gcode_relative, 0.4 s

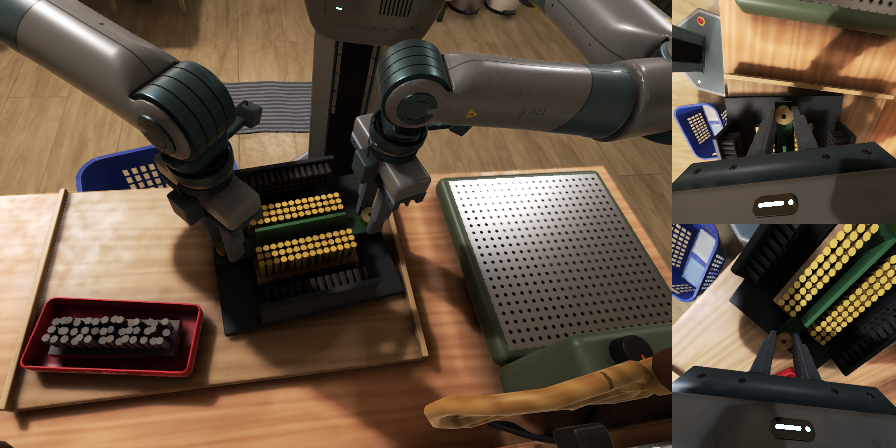R 612 -214 70, 0 0 -100, 61 79 0, 29. L 542 4 70, 0 -1 -100, 91 43 0, 29. Base. Camera 886 -91 590, -53 7 -85, -3 99 10

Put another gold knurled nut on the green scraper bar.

T1 G91 G1 X0.0 Y0.0 Z0.0 A0.0 B0.0 C0.0 S40.7
T2 G91 G1 X0.0 Y0.0 Z0.0 A0.0 B0.0 C0.0 S40.6
